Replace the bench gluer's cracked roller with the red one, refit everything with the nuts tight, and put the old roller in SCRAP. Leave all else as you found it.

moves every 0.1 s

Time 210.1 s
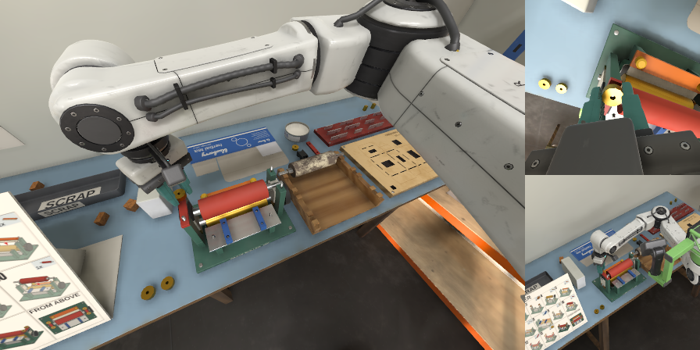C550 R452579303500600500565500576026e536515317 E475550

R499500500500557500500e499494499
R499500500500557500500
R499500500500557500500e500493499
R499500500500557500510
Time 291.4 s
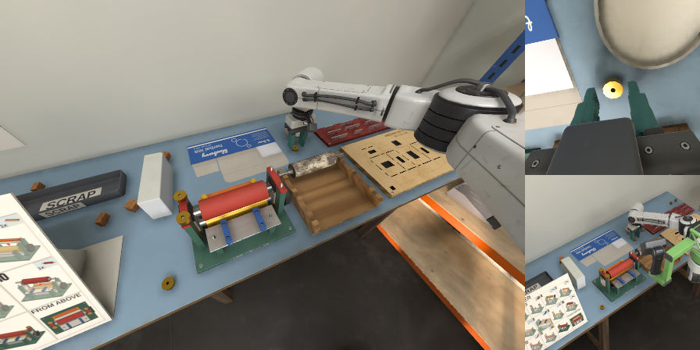C550 R530613383500600500593500537039e579540313 E475550

R500512500
R500506499
hold
hold
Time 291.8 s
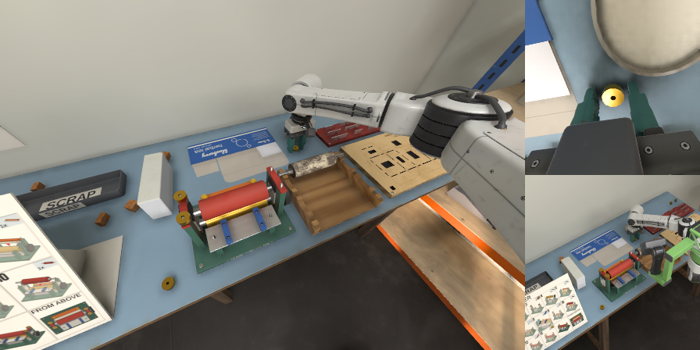C550 R530616383500600500593500537039e579542313 E475550

R500499500500500500461
hold
hold
hold
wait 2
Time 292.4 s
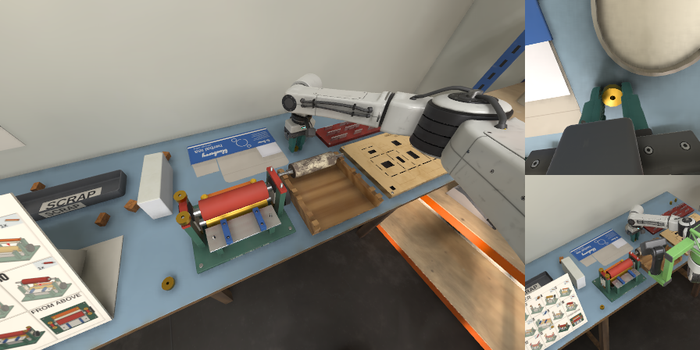C550 R530616383500600500593500537024e579542313 E475550

hold
hold
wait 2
R500493500500499500500
R500487499500498500500
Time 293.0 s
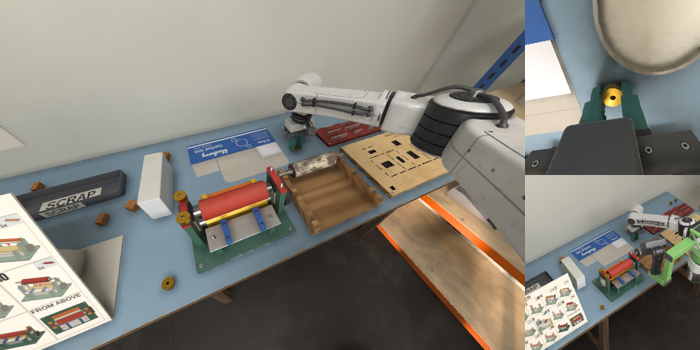C550 R530615383500600500592500538024e579542313 E475550

R498482496500493500500e506486499
R497481492500488500500
R495480488500478500500
R493480485500468500500
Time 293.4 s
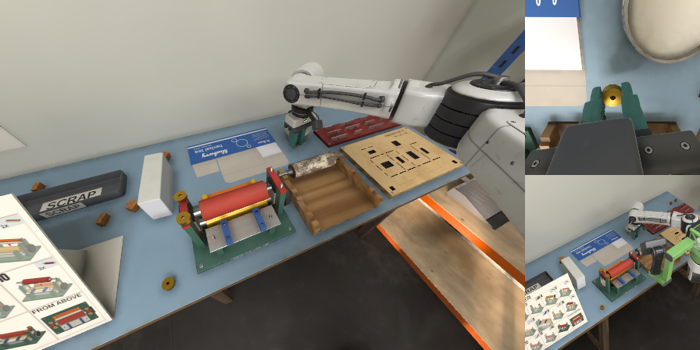C550 R528607379500600500580500560024e582537313 E475550

R491479481500458500500e510487498
R491478479500451500500e510485498
R489478477500446500500e510485497
R489478475500445500500
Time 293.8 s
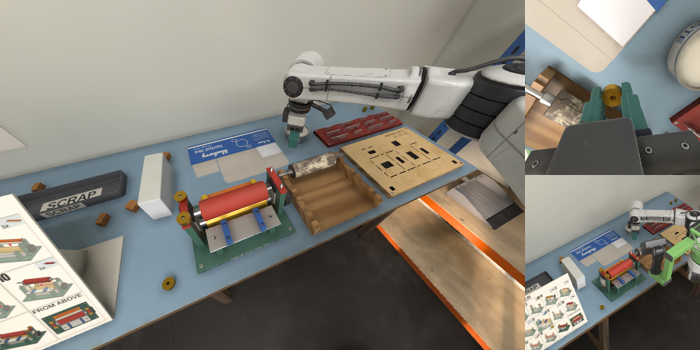C550 R524598370500600501519500598024e587531312 E475550

R489478474499444499500e507485498
R489479474499444499500e505487498
R488479475500444500500
R488480474500444500500e506488497
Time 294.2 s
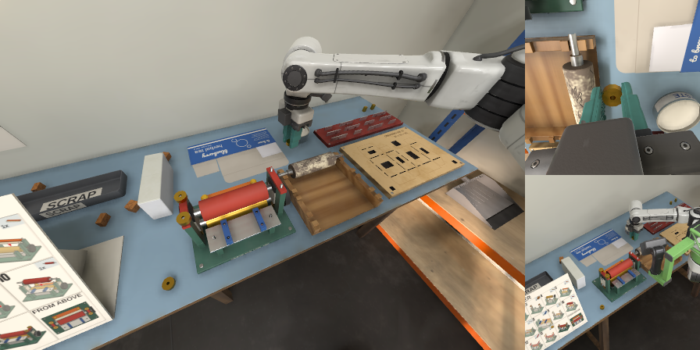C550 R519589359500600501441500581024e590526310 E475550

R488481473499444500500e503486498
R487481473499444500500e501488499
R488482473499444500500e501491499
R488482473500444500500e501492499
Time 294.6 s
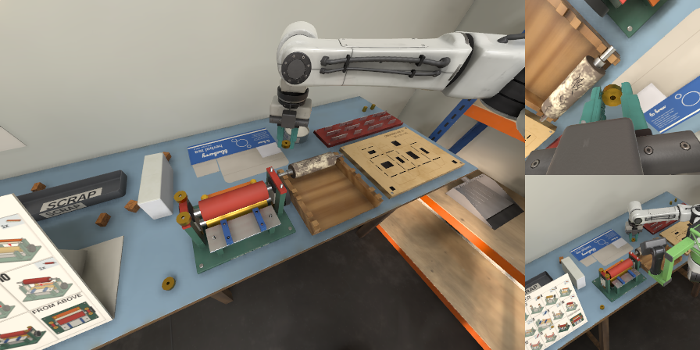C550 R513581347500600500401500511024e591521310 E475550

R487484472500445500500e499495500
R487484472500445500500e499495500
R487485471499444500500e497496501
R487487471499446500500e497496501
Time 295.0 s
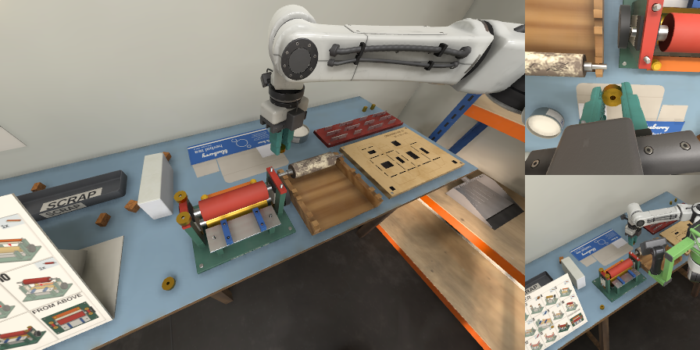C550 R508575335500600500424500435024e590518310 E475550

R488491473499452500500e495498502
R489494476500460500500e495499502
R490500480500472500500
R492505484500483500500
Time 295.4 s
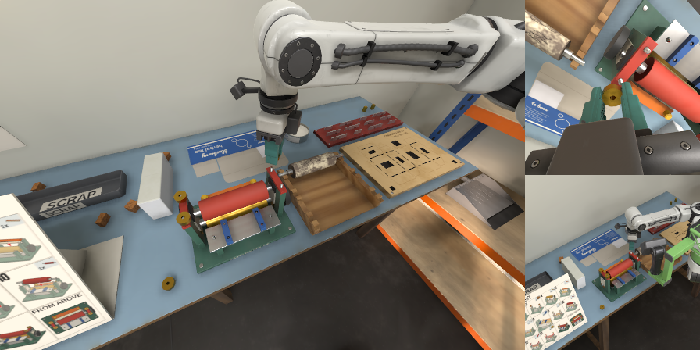C550 R503573326500600500466500406024e588518311 E475550

R496509490499490500500
R498511495500495500500
R499508499500498500500
hold
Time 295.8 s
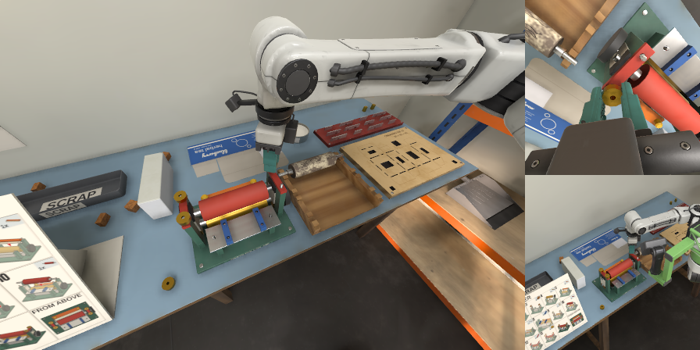C550 R502577324500600500473500404024e587521311 E475550

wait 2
R500500500
R501501500
R501502499
R500504499
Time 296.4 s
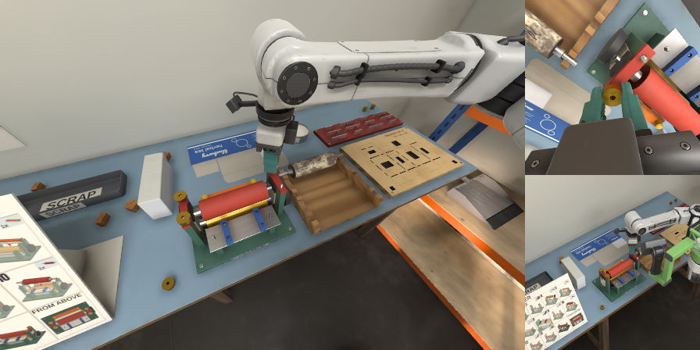C550 R502578324500600500473500404024e587521311 E475550

R500505500
R500506500
R500504500
hold
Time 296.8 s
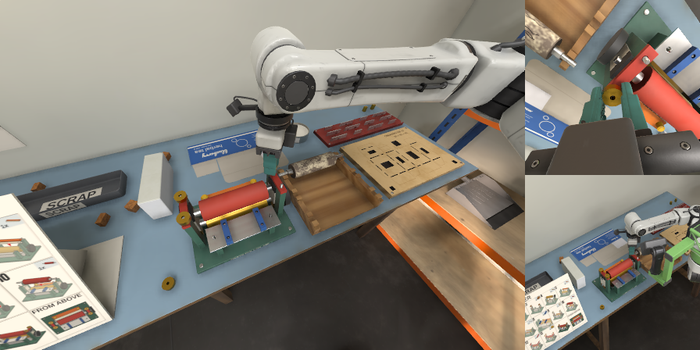C550 R502580324500600500473500404024e587523311 E475550

hold
R500501499500523500500
R500501499500546500500e500497500
R500501499500556500500
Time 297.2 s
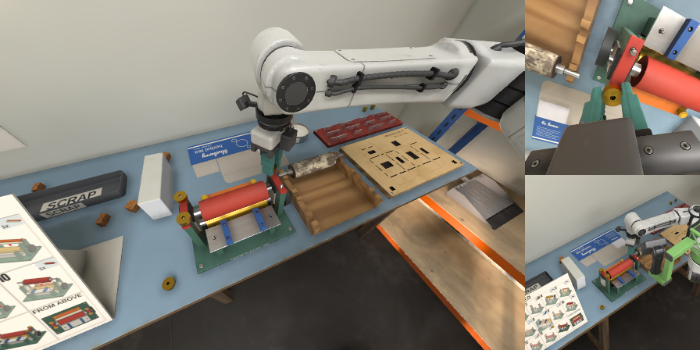C550 R502580324500600500436500423024e587523311 E475550

R500501499500557500500e502494499
R500501499500557500500
R500501499500557500500
R500501499500558500500e500497500
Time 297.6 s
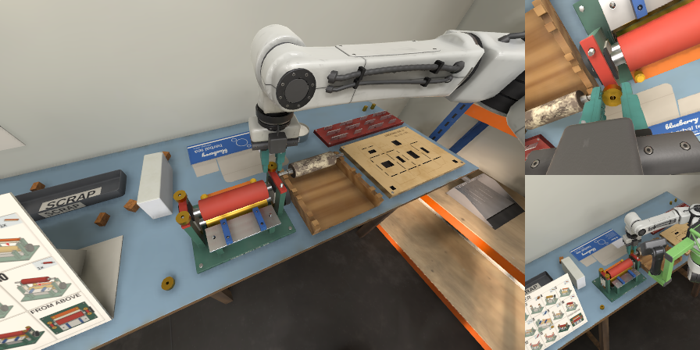C550 R502579324500600500400500496024e587520311 E475550

R500501499500558500500
R500501499500557500500e499494500
R500501499500557500500
R500501499500557500500e501494499
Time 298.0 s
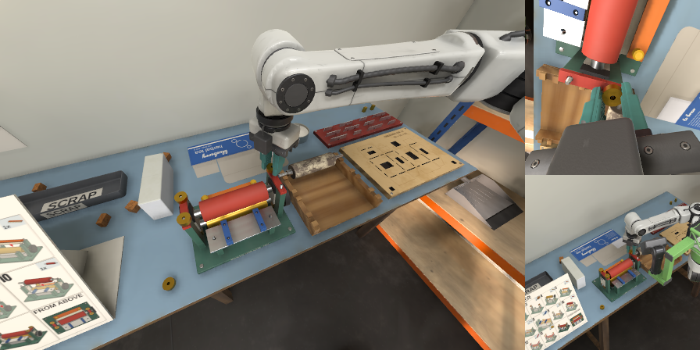C550 R502580324500600500430500571024e587519311 E475550

R500501499500557500500
R500501499500557500500
R499501499500558500500e498494500
R499501499500558500500
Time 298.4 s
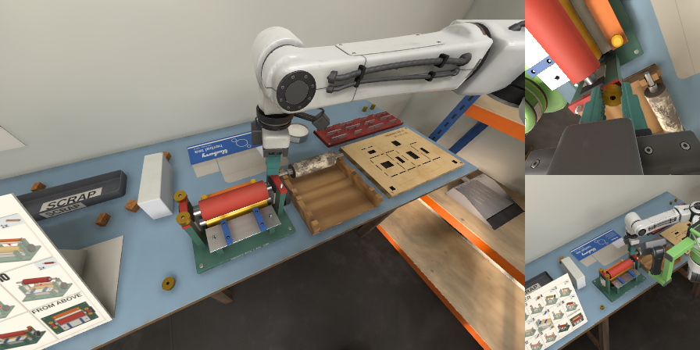C550 R502580324500600500506500600024e587516311 E475550

R499501499500557500500
R500501500500557500500e500494499
R500501500500557500500
R500501500500558500500
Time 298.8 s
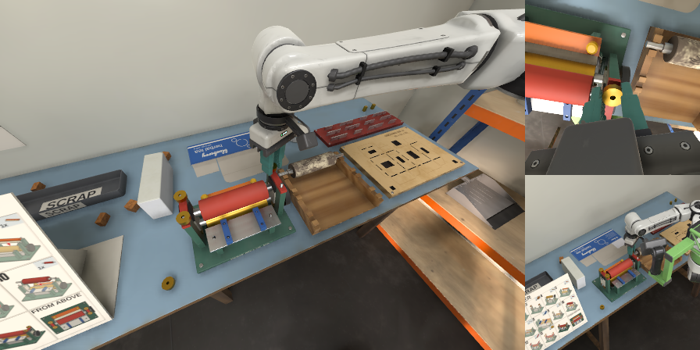C550 R502579324500600500578500563024e587514310 E475550

R499501500500558500500e498493500
R499501500500557500500
R500501500500557500500e499492499
R500501500500557500500
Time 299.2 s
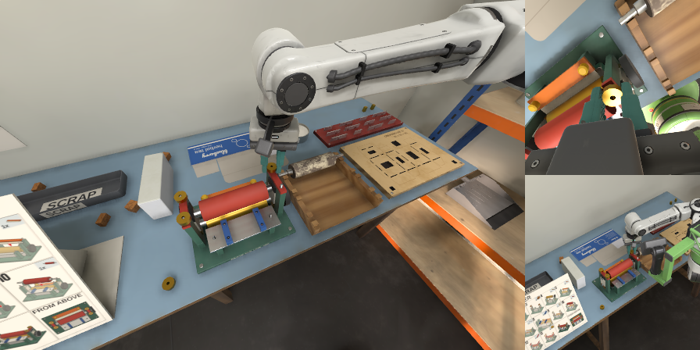C550 R502580324500600500599500484024e587511310 E475550

R500501500500557500510e498492499
R500501500500557500500
R500501500500553500500
R500501500500534500500
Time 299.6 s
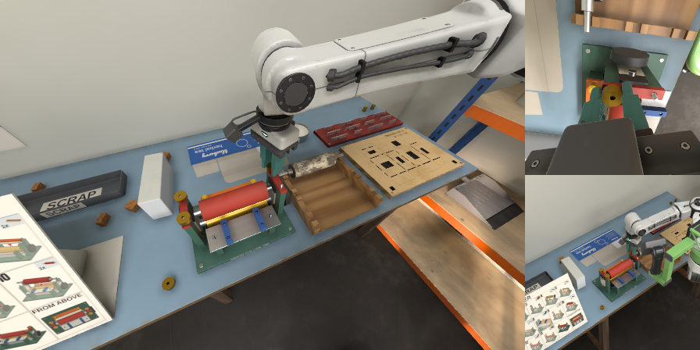C550 R502580324500600500559500419030e586508310 E475550

R500501500500513500500
hold
hold
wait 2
R500499500500477500500e499499500
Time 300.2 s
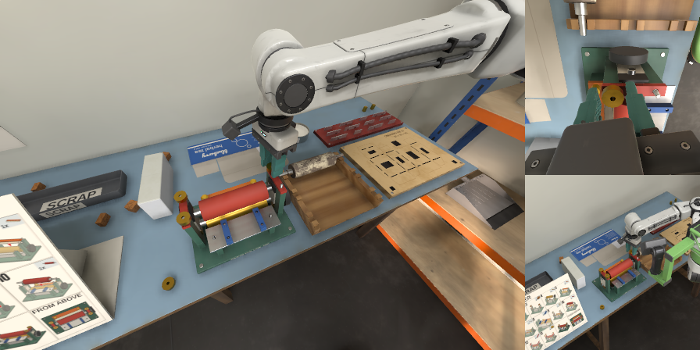C550 R502580324500600500558500419034e586508310 E475550

R500499500500454500500
R500499500500444500500
R500500500500444500500e501507501
R500500499500444500500
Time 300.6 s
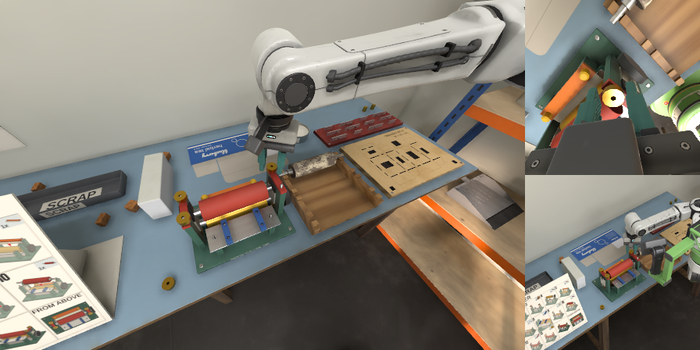C550 R502580324500600500599500485034e587511310 E475550

R500500499500444500500e500506501
R500500500500443500500
R500499500500443500500e499505501
R500499500500444500500
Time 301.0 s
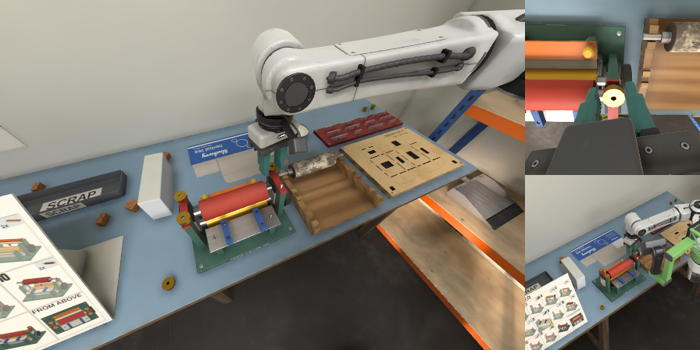C550 R502580324500600500577500563034e587514310 E475550

R500499500500444500500e499505501
R501500500500444500500
R500500500500443500500e499505501
R500500500500443500500
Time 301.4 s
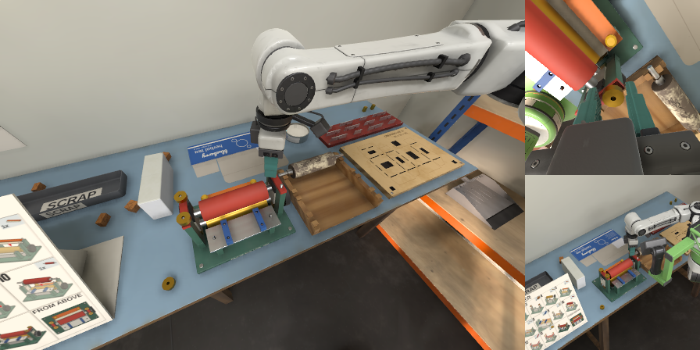C550 R502580324500600499505501600034e587516311 E475550

R500500500501444500500e501503500
R500500500500444500500
R500499500500444500500
R500499500500443500500e501504500
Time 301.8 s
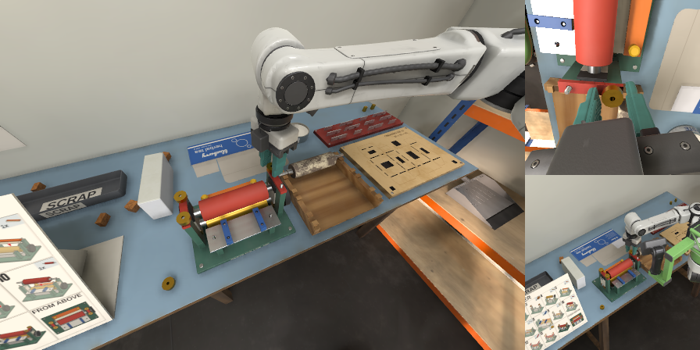C550 R502580324500600500430500572034e587519311 E475550

R501500499500443500500
R500500499500444500500
R500500500500444500500e501503500
R500499500500444500500
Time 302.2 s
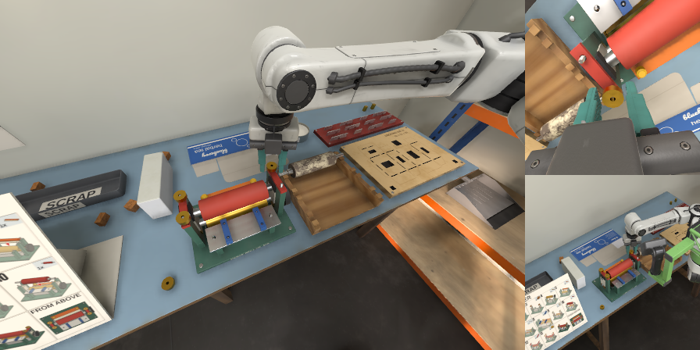C550 R502579324500600500400500497034e587520311 E475550

R500499500500444500500
R500499500500443500500e501503500
R500500500500443500500
R500500500500444500500e501502500
